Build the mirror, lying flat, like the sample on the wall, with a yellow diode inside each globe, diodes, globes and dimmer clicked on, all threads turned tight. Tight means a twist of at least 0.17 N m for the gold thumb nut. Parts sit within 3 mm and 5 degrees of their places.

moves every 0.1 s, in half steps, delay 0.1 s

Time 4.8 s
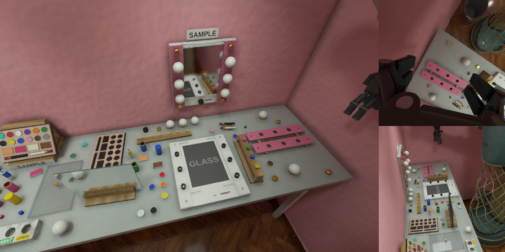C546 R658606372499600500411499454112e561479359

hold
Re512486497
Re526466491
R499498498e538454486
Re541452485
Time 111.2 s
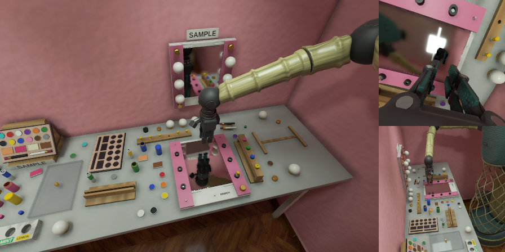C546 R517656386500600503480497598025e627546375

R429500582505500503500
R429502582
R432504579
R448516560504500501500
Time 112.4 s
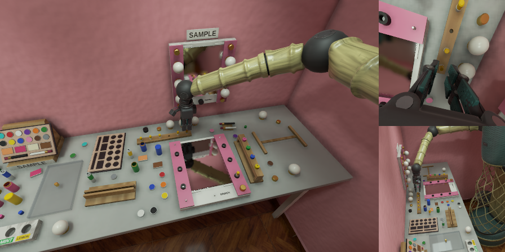C546 R495664412499600506480494598025e599553377

hold
hold
R502516501e501516498
R505534503
R506540500
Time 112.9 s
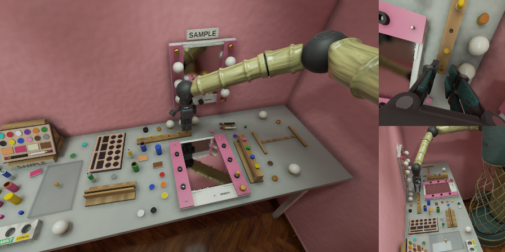C546 R495666412499600506480494598025e599555377

R502530501
R500524500
R500522500
R500514500
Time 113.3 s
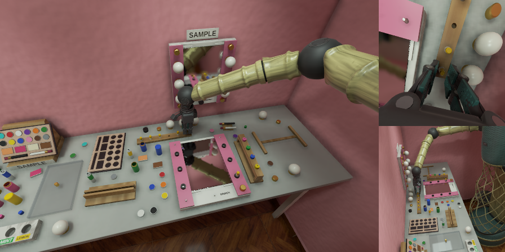C546 R496673413499600506480494598025e598559376

hold
hold
R499498498500500500481
hold
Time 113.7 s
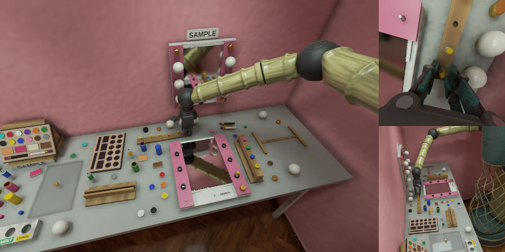C546 R496675413499600506480494598025e598560376

hold
hold
hold
hold
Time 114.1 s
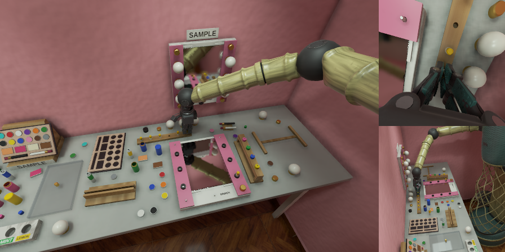C546 R496674412499600506480494598006e598560376

R499470498
R501438496
R504412493
R514410482
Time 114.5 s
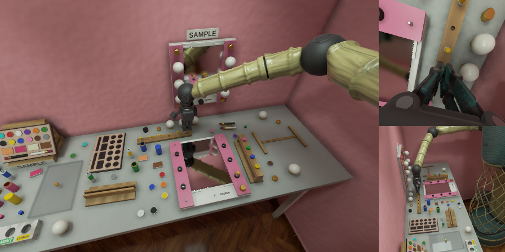C546 R496666412499600506480494598006e600556377

R536424463e561458502
R559448442498500499500
R577474431496500499500
R583492425496500499500
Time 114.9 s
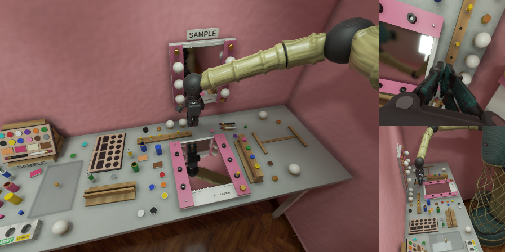C546 R505652403499600506480494598006e612546377

R584500421495500497500e585496485
R584500421495500497500
R586502420494500500500
R586502420
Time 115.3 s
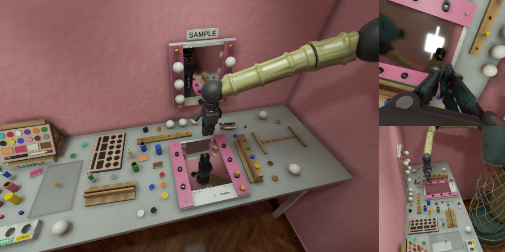C546 R523651386499600504480496598006e631544374

R585504423495500497500
R581508426495500497500e573506472
R564518439
R548530454496500499500
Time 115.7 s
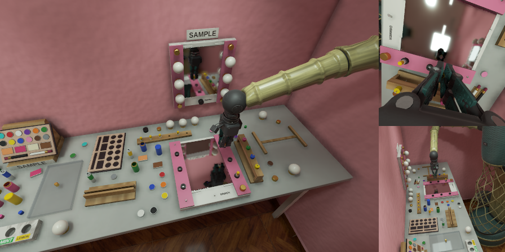C546 R541652371499600502480498598006e648543369

R528538472
R515540486
R507536494
R503530497
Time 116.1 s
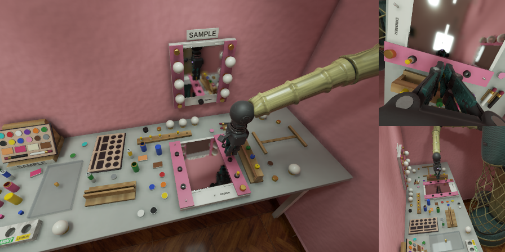C546 R546660365500600500480500598006e653546366

R501522498
R499514498
hold
R499502498
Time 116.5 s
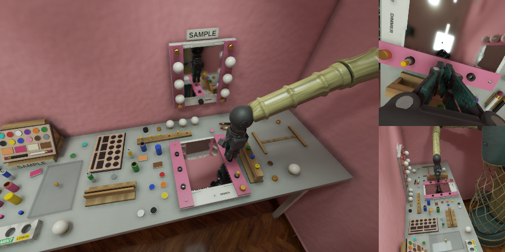C546 R547665365500600500480500598006e652548367

hold
hold
hold
R502500501
R505502503
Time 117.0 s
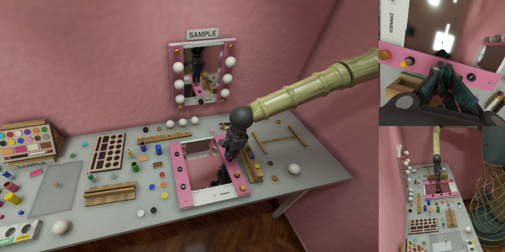C546 R547665365500600500480500598006e652548367

R504504501
R502504499500504500500
R500506500500520500500e505514496
R499510498500538500500
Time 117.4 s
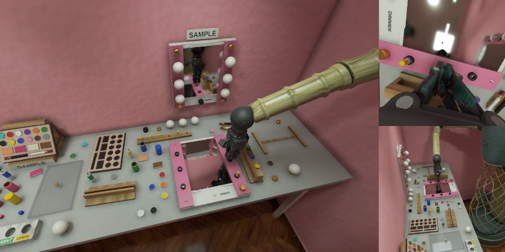C546 R548666365500600500483500599006e652548366

R499514498500552500500
R500516500499560498500
R500520500499558498500
R500524500500548500500e501524496
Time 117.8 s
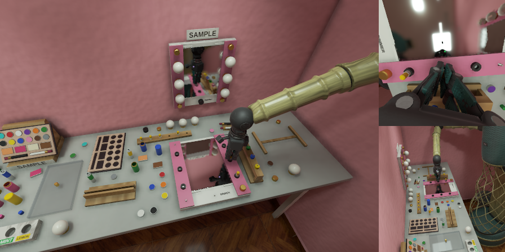C546 R548667365500600500522500598006e653551366

R500528500500528500500
R500526500500510500500
hold
hold
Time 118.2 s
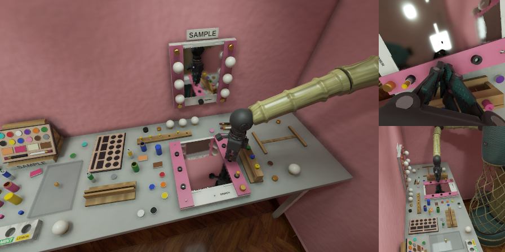C546 R548668365500600500538500592006e654553365

R500512500
R500498500
R500496500
hold
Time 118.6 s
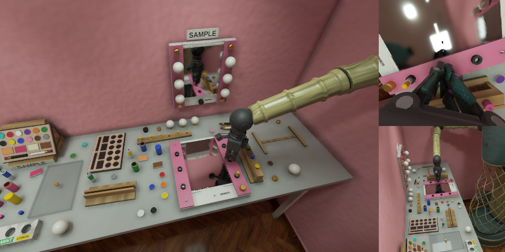C546 R548668365500600500539500592006e654553365

hold
R500496500502500499516
hold
hold
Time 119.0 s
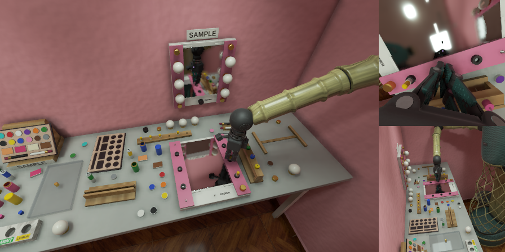C546 R548668365500600500539500592010e654553365

hold
hold
hold
R494470502
R484442509
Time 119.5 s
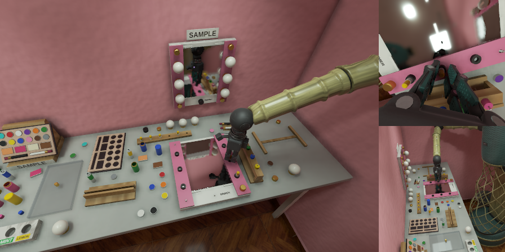C546 R548667365500600500539499592022e654553365

R458440528500500500503e477480513
R431458544e449490524
R412480557500500500500e424498531
R407494563502500499500e415500531
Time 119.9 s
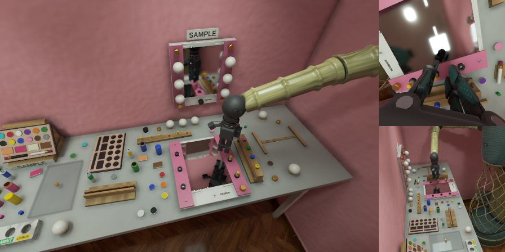C546 R537656373500600500539500592025e649549368

R407500563e412504528
R409500560e413506524
R407500561502500501500e412508520
R405500563e413510515
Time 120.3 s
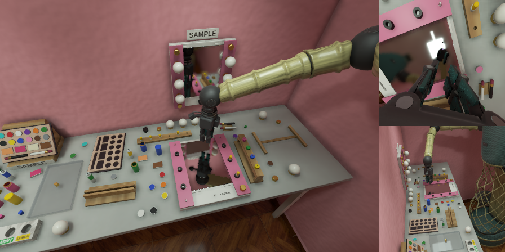C546 R517656386500600501539499592025e629550374

R407500563504500501500e410510512
R409500562e407510509
R407500563e406512505
R411502560e407516501
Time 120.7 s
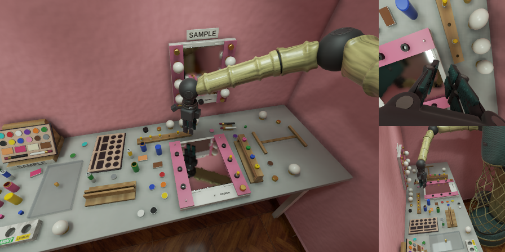C546 R497656400500600502539498592025e609552377

R432516546504500501500
R455528533
R478534518
R490530509
